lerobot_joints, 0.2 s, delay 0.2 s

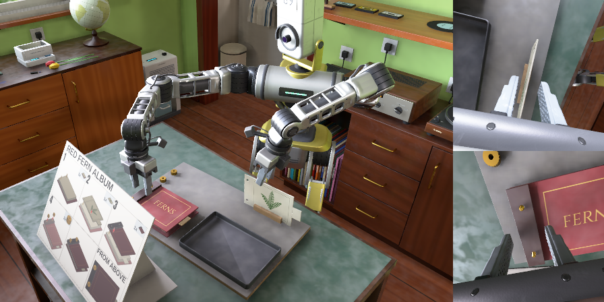R joints 94 54 -92 68 -89 92 -144, 524 -404 908, 0 0 -100, 39 92 0, 48. L joints 124 4 -126 72 -31 68 -67, 472 -32 987, -10 -24 -97, -92 39 0, 30. Torso joints 340. Base. Camera 1416 117 1718, -80 -22 -56, -27 96 1
{"right_j1.pos": 93.7, "right_j2.pos": 54.3, "right_j3.pos": -91.6, "right_j4.pos": 67.9, "right_j5.pos": -88.5, "right_j6.pos": 92.2, "right_j7.pos": -143.6, "right_grip.pos": 44, "left_j1.pos": 124.2, "left_j2.pos": 3.8, "left_j3.pos": -126.2, "left_j4.pos": 72.0, "left_j5.pos": -31.4, "left_j6.pos": 68.2, "left_j7.pos": -67.1, "left_grip.pos": 28, "t1.pos": 340.2, "forward.pos": 0.0, "left.pos": 0.0, "turn_left.pos": 0.0}

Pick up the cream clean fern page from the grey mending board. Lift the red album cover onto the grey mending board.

{"right_j1.pos": 91.9, "right_j2.pos": 54.5, "right_j3.pos": -91.8, "right_j4.pos": 68.2, "right_j5.pos": -88.9, "right_j6.pos": 90.1, "right_j7.pos": -143.6, "right_grip.pos": 44, "left_j1.pos": 121.7, "left_j2.pos": 3.1, "left_j3.pos": -127.0, "left_j4.pos": 73.7, "left_j5.pos": -33.1, "left_j6.pos": 64.4, "left_j7.pos": -66.2, "left_grip.pos": 28, "t1.pos": 340.2, "forward.pos": 0.0, "left.pos": 0.0, "turn_left.pos": 0.0}
